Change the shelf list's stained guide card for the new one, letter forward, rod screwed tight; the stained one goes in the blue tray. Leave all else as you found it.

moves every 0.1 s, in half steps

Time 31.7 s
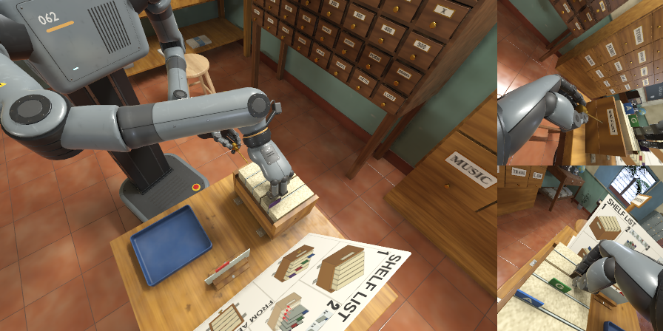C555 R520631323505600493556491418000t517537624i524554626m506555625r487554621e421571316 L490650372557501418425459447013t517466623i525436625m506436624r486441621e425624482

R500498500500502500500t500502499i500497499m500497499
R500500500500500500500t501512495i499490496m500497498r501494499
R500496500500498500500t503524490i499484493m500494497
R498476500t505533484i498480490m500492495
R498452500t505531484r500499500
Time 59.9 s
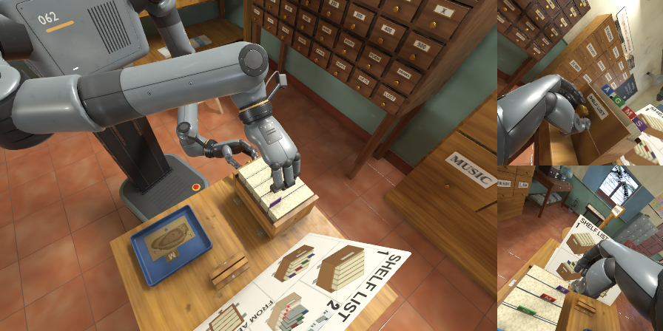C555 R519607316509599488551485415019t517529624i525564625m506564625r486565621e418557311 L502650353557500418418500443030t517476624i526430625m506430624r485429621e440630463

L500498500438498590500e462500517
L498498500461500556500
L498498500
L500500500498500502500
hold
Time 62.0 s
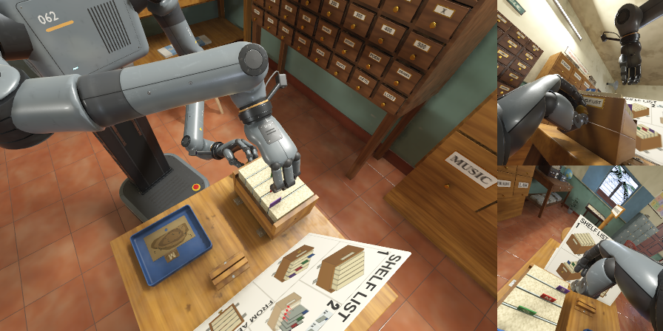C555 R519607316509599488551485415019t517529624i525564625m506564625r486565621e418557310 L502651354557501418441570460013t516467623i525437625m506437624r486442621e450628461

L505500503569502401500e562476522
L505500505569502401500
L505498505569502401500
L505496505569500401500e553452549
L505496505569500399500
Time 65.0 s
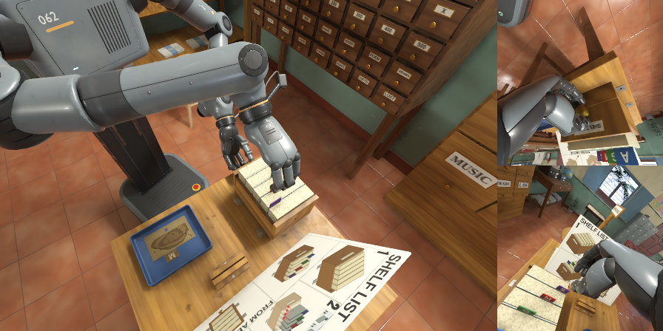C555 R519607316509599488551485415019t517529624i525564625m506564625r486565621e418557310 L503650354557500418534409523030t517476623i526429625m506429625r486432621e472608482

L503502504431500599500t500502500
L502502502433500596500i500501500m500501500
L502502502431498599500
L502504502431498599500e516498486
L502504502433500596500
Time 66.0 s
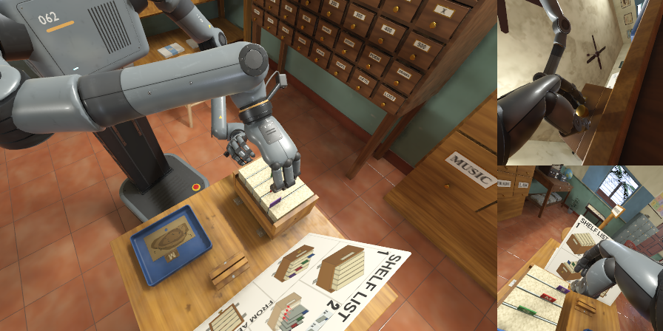C555 R519607316509599488551485415019t517529624i525564625m506564625r486565621e418557310 L503651354557501418540587528030t516476623i526430625m506430625r485430621e467617472

L495502497433498594500
L495500497431498595500
L495500497431498597500
L495500497433498598500e446526475
L495498497433498598500
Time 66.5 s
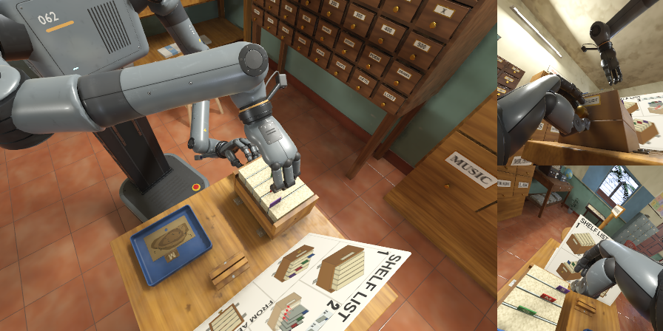C555 R519607316509599488551485415019t517529624i525564625m506564625r486565621e418557311 L502651354557500418462589474030t516476623i526430625m506430625r485430621e454627462

L498498498433498596500
L498500498433498596500e448514503
L498498498438498590500
L498496498461498556500
hold
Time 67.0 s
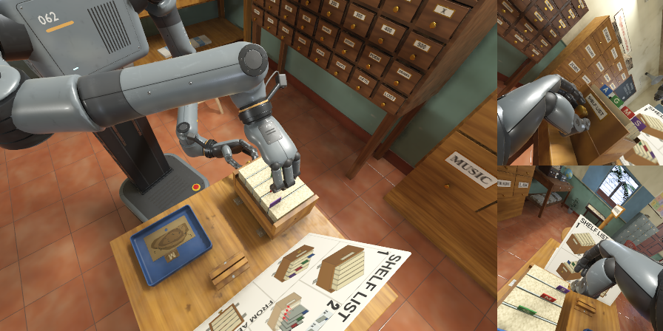C555 R519607316509599488551485415019t517529624i525564625m506564625r486565621e418557311 L502650353557500418419512443030t516476623i526430625m506430625r485430621e441630463

L500500500498500502500
hold
hold
L500500500t500498500i500503500m500503500r500502500
L500500500504500497500t500496500i500505500m500505500r500504500
Lm500505500r500504500
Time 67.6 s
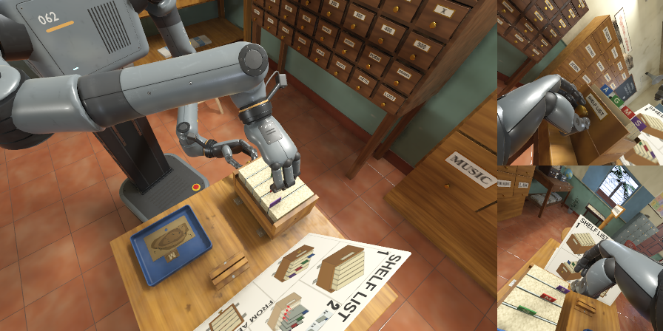C555 R519607316509599488551485415019t517529624i525564625m506564625r486565621e418557310 L502650353557500418419513443024t516474623i525433625m506433625r486432621e441630463

L502502500502500498500t500497500i500505500m500505500r500504500
L500502500501500496500t500497501i500505500m500501500r500504500
Li500501500r500504500
L498500500502500498500t500496500r500504500
L500500500507500491500t500494500r500505500
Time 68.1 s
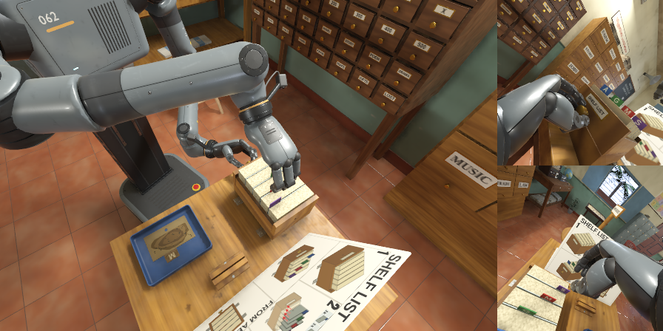C555 R519607316509599488551485415019t517529624i525564625m506564625r486565621e418557310 L502650353557500418419517444019t516470624i525435625m506435625r486438621e441630462

L502502500529500460500t500494500r500505500
L502504500552502428500t501493498i500505499m500503499r500502500e545492492
L502504502564502410500t502482493i499512496m500506497
L505504503565502406500t503471487i498519493m500510496
L505502503563502406500t503469485i498520492m500510496e553480507
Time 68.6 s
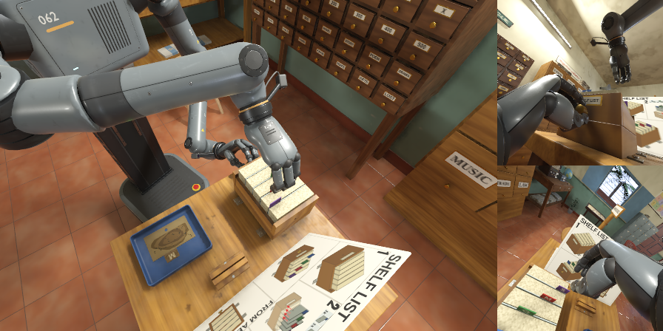C555 R519607316509599488551485415019t517529624i525564625m506564625r486565621e418557310 L502651353557501418451580466014t517467623i525436625m506436624r486441621e451628461

L503500506563500406500r500501500
L505500505564500408500t504470486
L505498505566502408500e556462541
L505496505566502408500
L503496506565502406500
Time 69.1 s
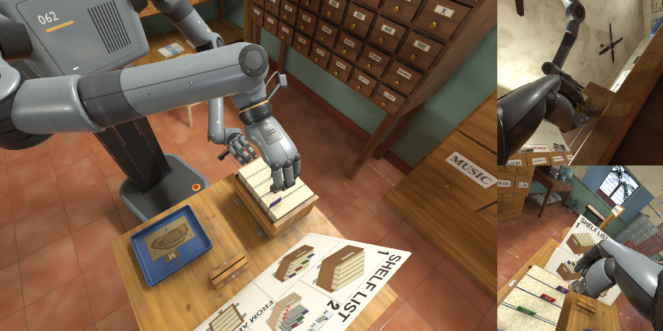C555 R520607316509599488551485415019t517529624i525564625m506564625r486565621e418557310 L503651354557501418541587529013t516466623i525437624m506436624r486442621e465620469

L503494506565502406500e542446557
L501494504563502406500
L501492504563502406500
L499492504564502408500
L496492503566502408500
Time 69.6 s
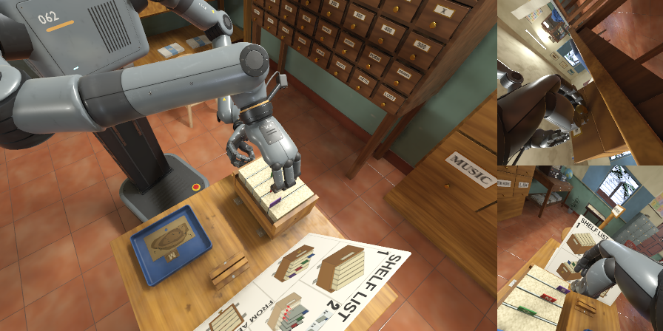C555 R520607316509599488551485415019t517529624i525564625m506564625r486565621e418557311 L504651354557500418582500557013t518466623i525436624m506437624r486442621e472607483

L496494503562502410500
L498496502539500444500
L498498502513500480500
L499500504503500495500t496471487i498522492m500506498
hold
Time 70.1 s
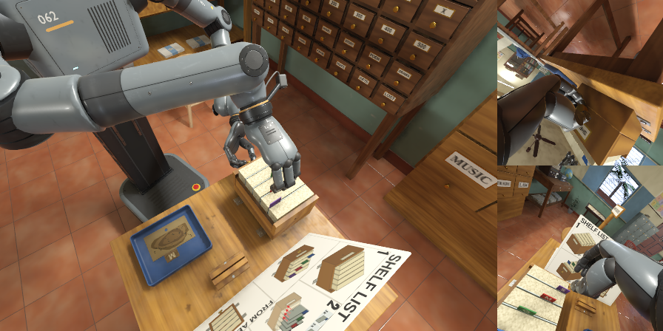C555 R520607316509599488551485415019t517529624i525564625m506564625r486565621e418557311 L504650354557500418575460552012t523465623i525435625m506438624r486442621e471605486

Lt494471487
Lt495478491i499517494m500505498
L498500502500500500500t498493497i500506498m500502499
Lt500501500i500499500m500499500r500499500
Lt500501500i500499500r500498500
L497502505t500501500i500499500m500498500r500497500
L490500514t500502500i500498500m500498500r500497500
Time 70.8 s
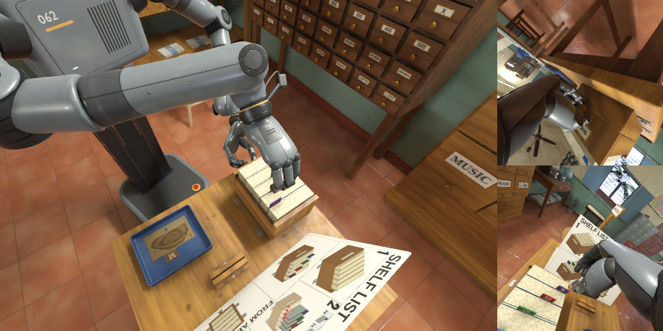C555 R519607316509599488551485415019t517529624i525564625m506564625r486565621e418557311 L504650355557500418575460552016t523467623i525432625m506436624r486441621e471605487

L481500525t499507500i500495500m500494500r499493500
L471496538t496514500i501490500m500489500r499490500
L464492547500500498500t495517500i501487500m500485500r499487500
L457486557t496512500i501492500m500490500r499489500
L456478561t497506500i500497500r499490500
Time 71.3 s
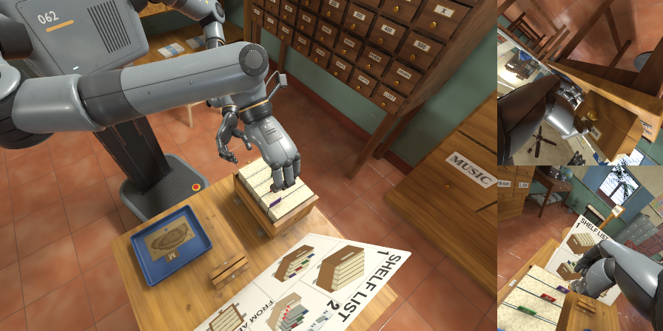C555 R520607316509599488551485415019t517529624i525564625m506564625r486565621e418557311 L496649366557500418575460552048t519484623i527420625m506421624r485426621e463601497

L461476554
L469480541
L483490521
hold
L500500500
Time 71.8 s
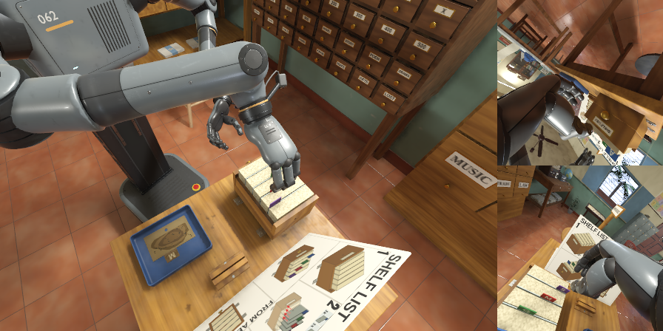C555 R519607316509599488551485415019t517529624i525564625m506564625r486565621e418557311 L489645375557500418575460552050t517486623i527420625m506420624r484420621e456596505

hold
hold
hold
hold
hold
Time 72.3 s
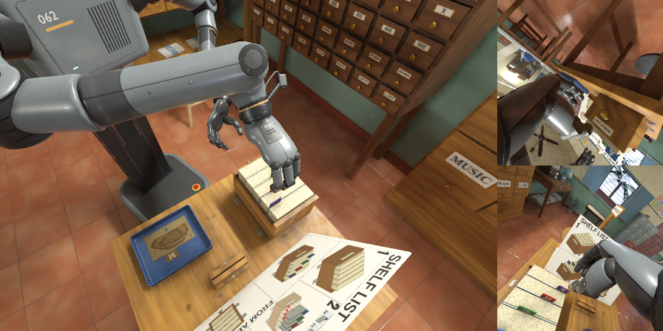C555 R519607316509599488551485415019t517529624i525564625m506564625r486565621e418557311 L489645375557500418575460552050t517486623i527420625m506420624r484420621e456596505

hold
hold
hold
hold
hold
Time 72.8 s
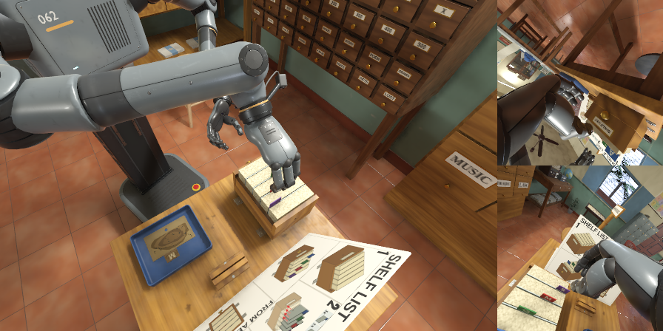C555 R519607316509599488551485415019t517529624i525564625m506564625r486565621e418557311 L489645375557500418575460552050t517486623i527420625m506420624r484420621e456596505

done
